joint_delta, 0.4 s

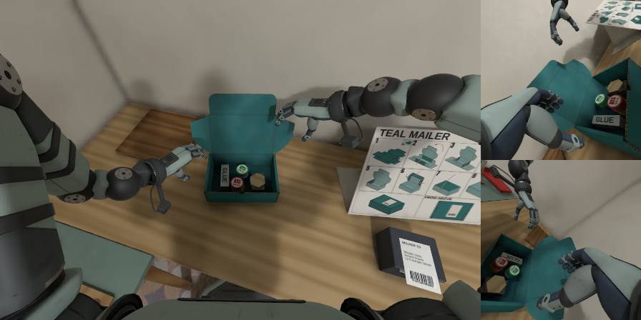R joints 140 52 45 113 21 -20 -74, 496 -128 280, 14 22 -97, 49 83 26, 66, tips 12 0 105, 18 79 106, 3 78 105, -11 79 103. L joints 136 10 -20 138 -68 27 -79, 447 137 175, 36 -27 -89, -69 57 -45, 65, tips 12 -1 104, 18 -78 105, 3 -79 105, -11 -79 103. Torso joints 725. Base. Head 1 54. Camera 128 0 648, 59 1 -81, 2 -100 0

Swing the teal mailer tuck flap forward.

R489425532406500447537499t500500500i500500500m500500500r500500500 L316592786430466715308501t500500500i500500500m500500500r500500500 B500500500
